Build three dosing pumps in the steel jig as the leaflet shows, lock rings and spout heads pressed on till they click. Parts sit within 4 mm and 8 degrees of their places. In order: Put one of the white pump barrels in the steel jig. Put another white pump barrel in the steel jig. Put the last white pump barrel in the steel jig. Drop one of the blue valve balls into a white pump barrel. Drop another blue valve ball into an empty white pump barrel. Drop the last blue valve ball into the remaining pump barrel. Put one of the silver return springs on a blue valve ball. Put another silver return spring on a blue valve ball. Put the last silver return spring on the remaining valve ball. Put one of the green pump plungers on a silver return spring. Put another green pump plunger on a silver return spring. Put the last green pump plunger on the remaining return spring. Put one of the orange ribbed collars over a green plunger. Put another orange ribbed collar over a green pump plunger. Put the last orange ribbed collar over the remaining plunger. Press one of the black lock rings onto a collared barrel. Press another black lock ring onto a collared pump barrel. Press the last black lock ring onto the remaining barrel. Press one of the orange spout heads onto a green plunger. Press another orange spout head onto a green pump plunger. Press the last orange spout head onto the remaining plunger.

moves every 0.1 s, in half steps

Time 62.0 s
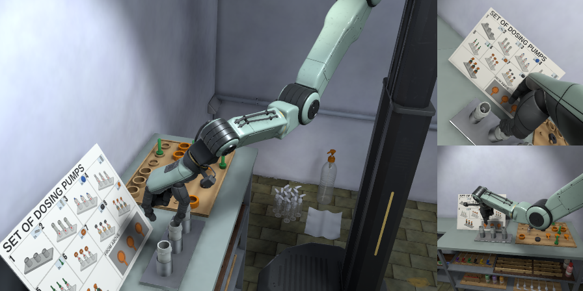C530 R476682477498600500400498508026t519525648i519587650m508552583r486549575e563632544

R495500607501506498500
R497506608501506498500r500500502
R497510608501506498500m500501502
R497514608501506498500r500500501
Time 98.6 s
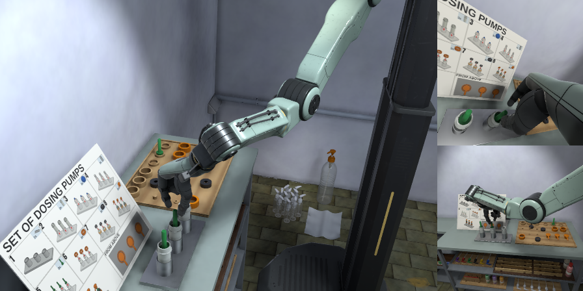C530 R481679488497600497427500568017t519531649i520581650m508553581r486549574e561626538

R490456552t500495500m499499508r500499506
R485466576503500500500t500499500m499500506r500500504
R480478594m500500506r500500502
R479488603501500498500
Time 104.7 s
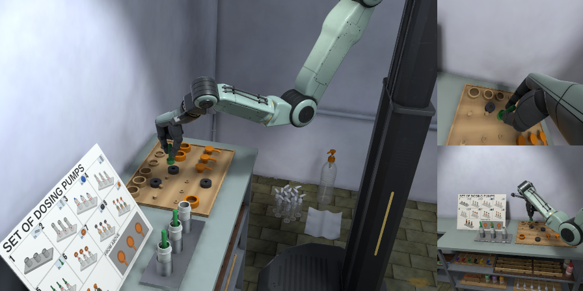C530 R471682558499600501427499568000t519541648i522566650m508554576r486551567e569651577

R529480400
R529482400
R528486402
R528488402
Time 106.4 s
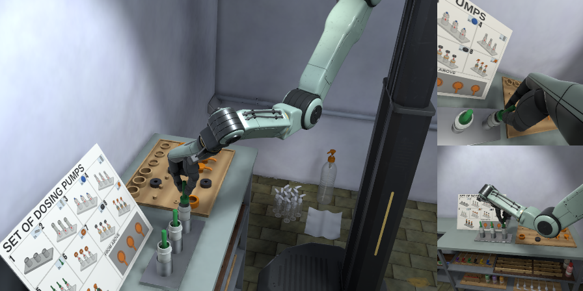C530 R486680507500600500427500568000t519541648i522567650m508554576r486552567e567640552

R500512497503500502500
R500516497
R500518500
R502522501
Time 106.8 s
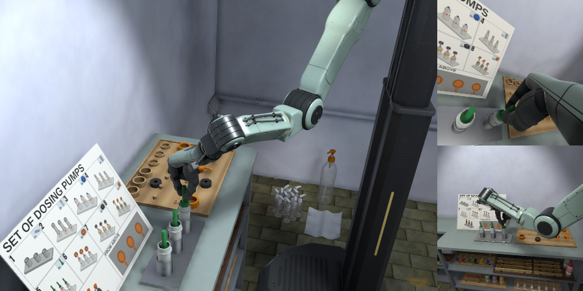C530 R486684506499600502427498568000t519541648i522567650m508554576r486552567e568640551

R500522500499500502500
R500520500
R502514501
R500506500
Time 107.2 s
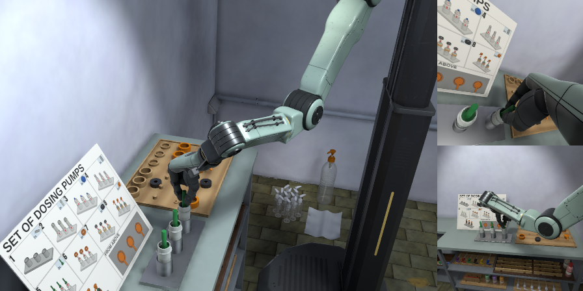C530 R486688506498600502427498568000t519541648i522567650m508554576r486552567e568640552

R500502500
hold
hold
Rt502510497i502491497
Rt501497502i500508502m500495510r500500501
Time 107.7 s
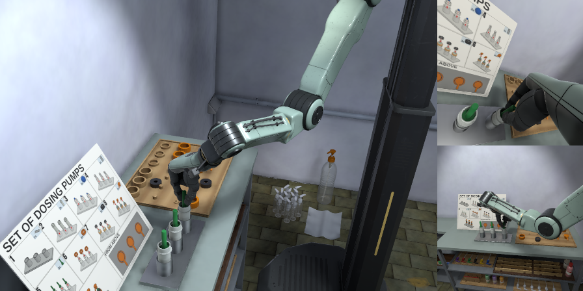C530 R486688506498600501427498568000t519541648i522567650m508554576r486552567e568640552

Rt500474504i502528504m498506544r500498504
Rt499461502i505549501m499546568r500497507
Rt500457498i507544498m496566558r500498509
Rt501472497i507527496m501562526r500498508
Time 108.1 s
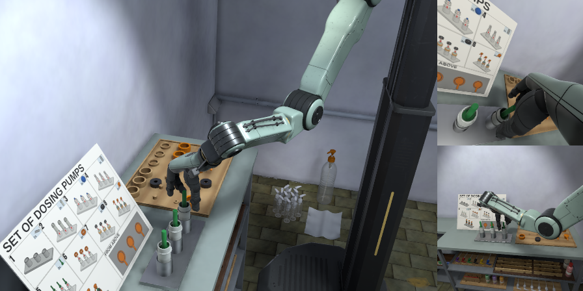C530 R486688506498600501427498568079t519504651i527613652m504591646r486549575e568640552

Rt500483497i504512497m504526504r500500505
Rt500492498i502506498m503514499
Rr500500501
hold
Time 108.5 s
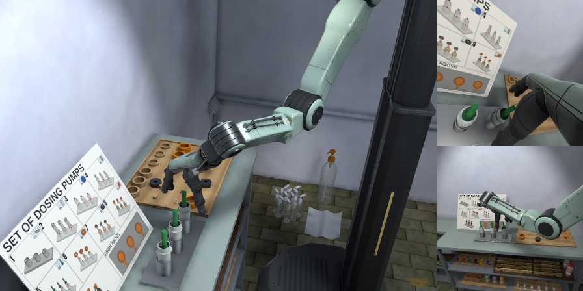C530 R486688506498600501427498568115t520487647i531623650m508624650r486549580e569640552

hold
R501494516t500502501i500500499m500499500
R504492532t500505501i500496500m500495500
R506504553t500508501i500494499m500492500
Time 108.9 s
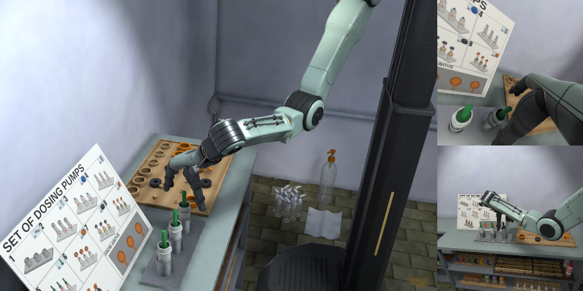C530 R486687509498600501427498568113t520489648i530617652m508623650r486548580e570642554

R508516567t500510501i500494499m500490500
R509528573500500497500t500510501i500496498m500489500
R509534573i500495499m500489500
R507542569t500504499i500493500m500489500
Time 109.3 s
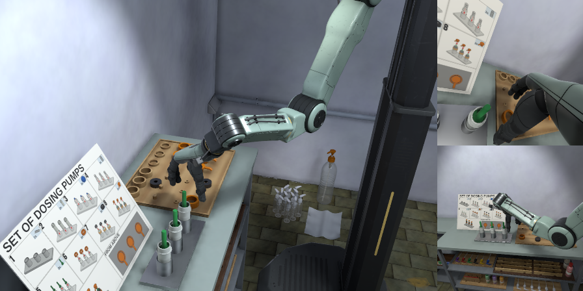C530 R488691523499600501427499568092t520501651i530611650m508611650r486548580e575650566

R508548562498500499500t499503498i501491500m500490500
R507550549t499506499i501496500m500495500
R504546532t500509500i500497500m500497500
R502536518t500499500i499500500
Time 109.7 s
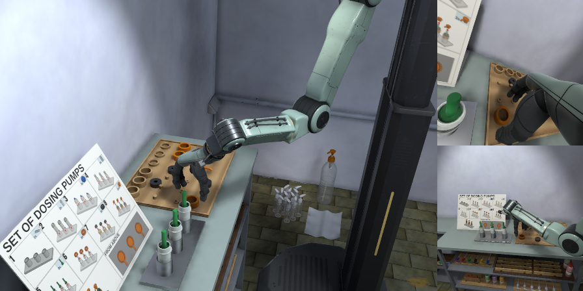C530 R489703536500600500427500568075t519508649i531603650m508601650r486548580e580654574

R501524508t500502500i500497500m500496500r500500499
R500512503t500500499i500499500m500499500r500501500
R500504500t500503500i500497500r500501500
Rt500504500r500500501
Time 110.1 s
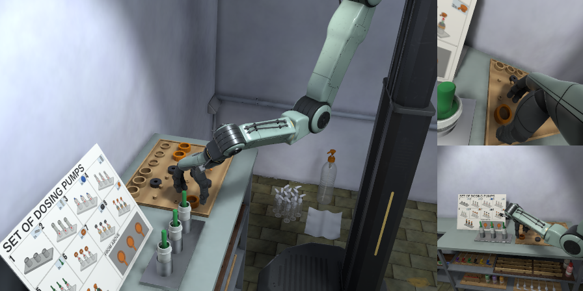C530 R489706537500600500427500568071t519509649i531601650m508599650r486549580e581654574

Rt500505500m500498499r500500499
R500502500t500501500m500498500r500499500
R500512500t500503500i500496500m500495500
R500522500t500505500m500495500
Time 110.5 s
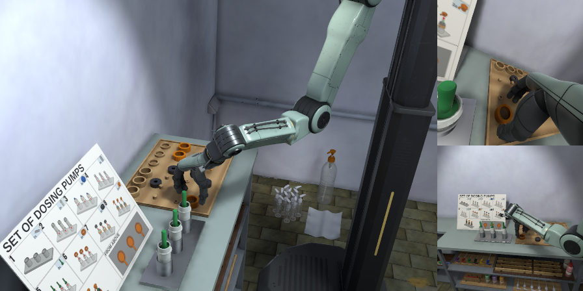C530 R489708537500600500427500568065t519513649i530598650m508596650r487548580e581654574

R500524500i500495500m500495500
R500520500t500504500i500495500m500495500
R500512500t500504500i500495500m500495500
R500508500t500504500i500494500m500495500
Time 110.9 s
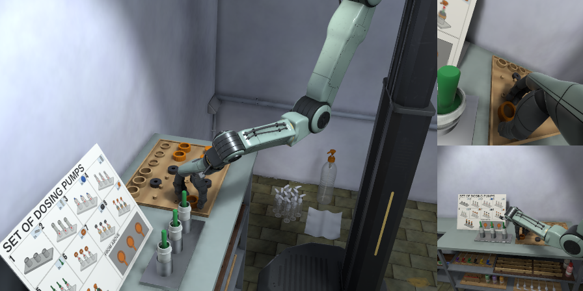C530 R489712537500600500427500568053t520519649i530592650m508589650r486548580e581654574

Rt500504500i500494500m500495500
Rt500504500i500494500m500495500
Rt500504500i500494500m500495500
Rt500505500i500494500m500495500
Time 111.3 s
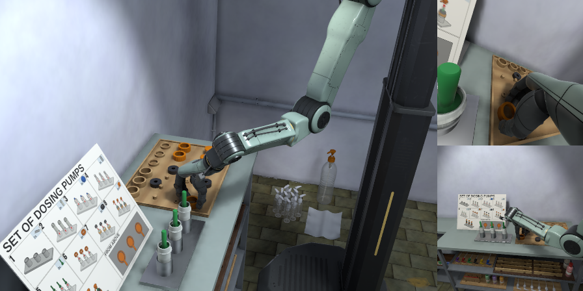C530 R489712537500600500427500568042t520523649i530584650m508584650r486548580e581654574

Rt500499500i500494500m500501500
Rt500501500i500498500m500499500
Rt500508499i500497499m500496499r500501499
Rt501515497i499495498m500493498r500500496
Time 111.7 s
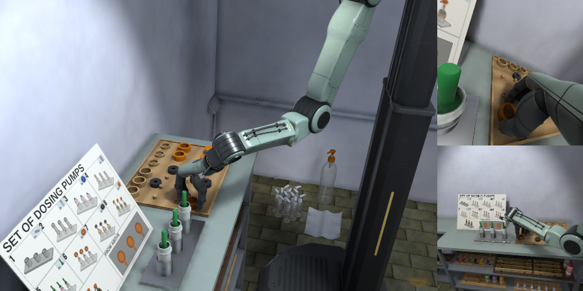C530 R489712537500600500427500568041t520522649i531581651m508583650r486548580e581654574

Rt501514498
Ri499494499r500500496
R500496500m500493498r500500497
R500480500500498500500t501513498i500493499r500500497
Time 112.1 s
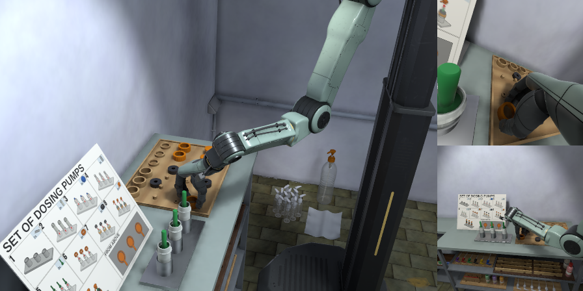C530 R489712537500600500427500568039t520524649i530581650m508582650r486548575e581654574

R501458498500494500500r500501497
R500432493500488500500t501514498i499493498r500501497
R497416483500484500500t501515497m499493498r500501497
R495412472500480500500t501516497i499493498m499492498r500501497
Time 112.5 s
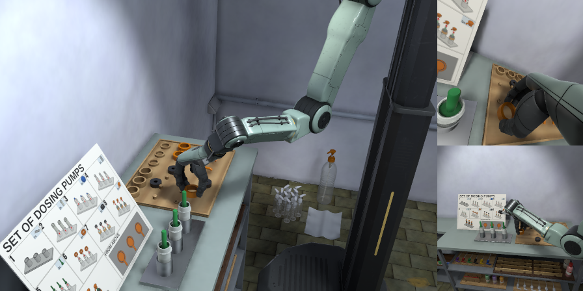C530 R489698535499600500421500562038t520524649i531580650m508582650r486549571e581655574

R493414461501480498500t501518497i499492498m499492497r500501497
R490420449501480498500t501517497r500501498
R486426436500480500500r500502499
R486434426500480500500
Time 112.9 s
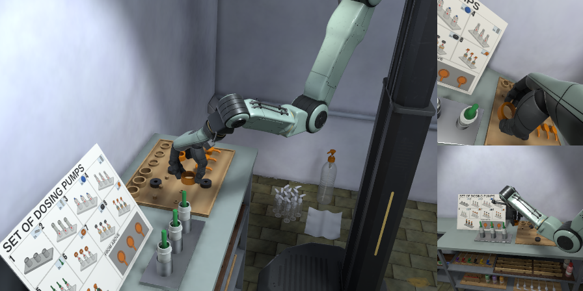C530 R487680524500600500413500549038t520524649i531580650m507582650r486551568e576651568

R485442418500480500500
R483454414500480500500
R482464408498480499500
R483472407498480499500
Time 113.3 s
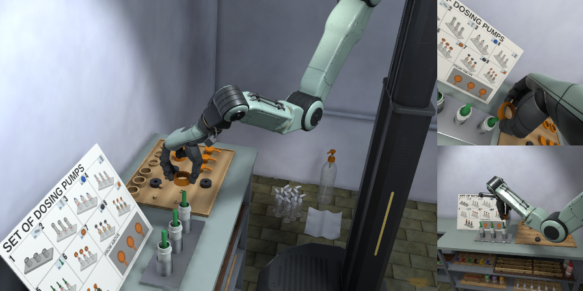C530 R483670505500600501406500535038t520524649i531580650m507582650r486552568e569643556

R482480404499478502500
R482488401499478502500
R482496401497480500500
R482508404497480500500
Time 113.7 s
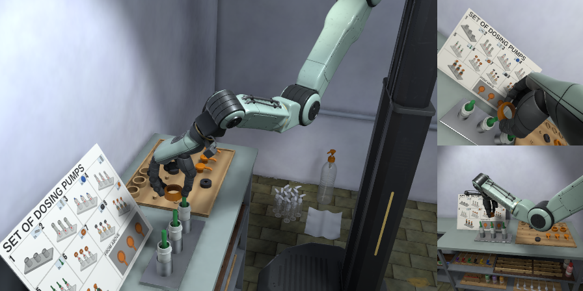C530 R479667483500600501402500519038t520524649i531580650m507582650r486552568e563632544

R483518410497480500500
R486526424499484502500
R489530443498488503500
R494530467496492502500
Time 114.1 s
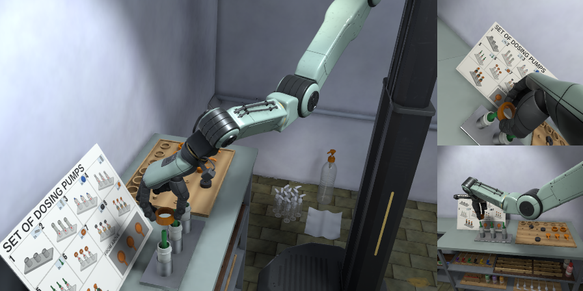C530 R476671467500600502400500508038t520524649i531580650m507582650r486552568e560622535

R497526483
hold
R500504500
hold
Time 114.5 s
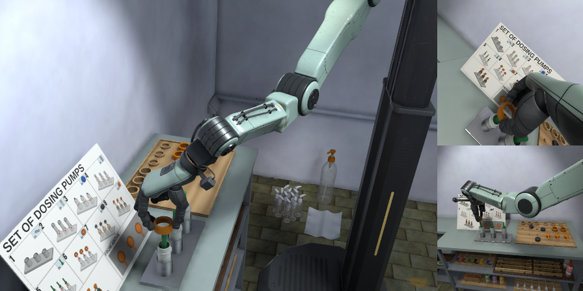C530 R476675464500600500400500506038t520524649i531580650m507582650r486552568e559621534

R499502502
R499502502
R500514503501500498500
R500528503502500497500
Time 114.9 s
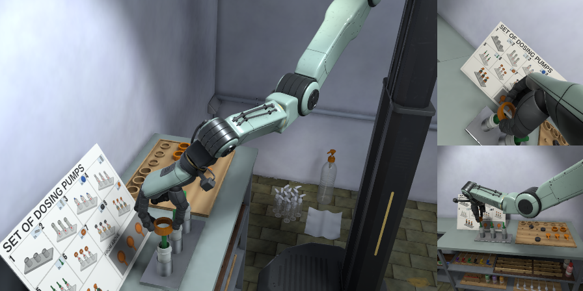C530 R476677464500600500400500506038t520524649i531580650m507582650r486552568e559621535

R499546502
R499556502
R502556501
R500546500
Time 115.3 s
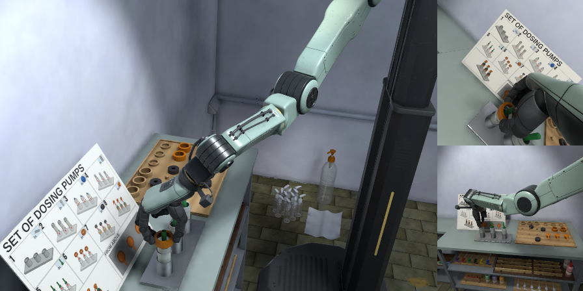C530 R476688465502600501400501506038t520524649i531580650m507582650r486552568e558619534

R500534500
R500524500
R500520500
R502518501
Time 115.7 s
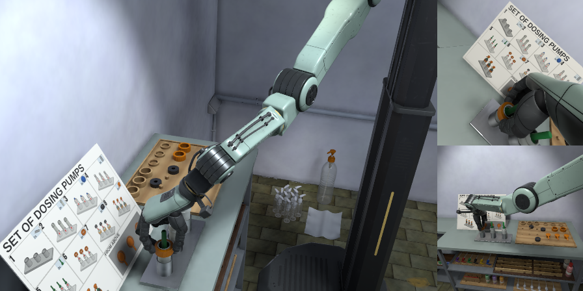C530 R476695464501600501400501506038t520524649i531580650m507582650r486552568e557616532

hold
R500502500
hold
hold
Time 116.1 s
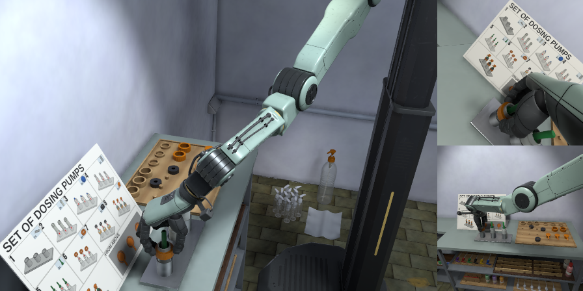C530 R476696464501600501400501506038t520524649i531580650m507582650r486552568e557616532

R500500500t501513498i499493499m501494499
R500502500t500504500i500498500m500498500
Rt500499500i500501500m499500500
Rm499500500
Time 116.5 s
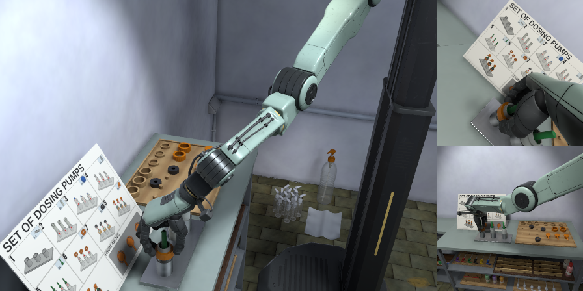C530 R476696464501600501400501506041t519522649i531581650m507583650r486552568e557616532

Ri500501500m500501500
R499496502t500500499i500501500
R499478502t500497500i500503500m500503499
R499456504t500494500i500508500m500509499r500498503
